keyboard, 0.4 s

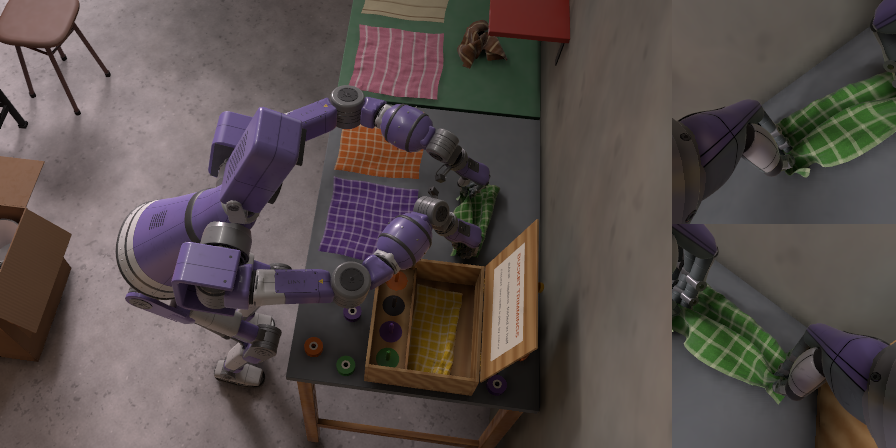R 335 1771 925, 2 100 0, 99 -2 -14, 0, tips 15 30 124, 20 43 123, 4 45 125, -13 47 122. L 374 1772 1098, 1 100 0, -99 1 13, 0, tips 15 -32 124, 21 -46 124, 4 -45 125, -12 -47 122. Base. Camera 2583, -1 87 49, 100 1 0

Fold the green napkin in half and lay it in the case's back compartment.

R> d3 r27 s1 L> r26 w1
